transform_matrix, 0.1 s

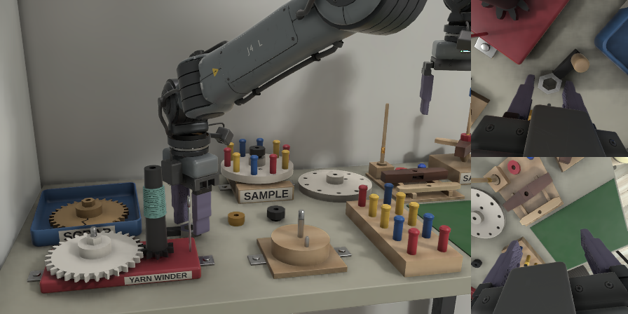R 391 28 184, 0 0 -100, 0 -100 0, 94. L 163 478 21, 0 0 -100, 64 77 0, 46. Base. Camera -595 263 388, 94 17 -31, 18 -98 0
right matrix: 1.000 0.000 0.000 0.391 0.000 -1.000 0.000 0.028 0.000 0.000 -1.000 0.184; gripper: 0.094
left matrix: -0.769 0.639 -0.003 0.163 0.639 0.769 0.000 0.478 0.002 -0.002 -1.000 0.021; gripper: 0.046
base: 0.000 0.000 0.000

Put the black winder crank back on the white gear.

right matrix: 1.000 0.000 0.000 0.390 0.000 -1.000 0.000 0.028 0.000 0.000 -1.000 0.184
left matrix: -0.770 0.639 -0.001 0.163 0.639 0.770 0.002 0.479 0.002 0.001 -1.000 0.012
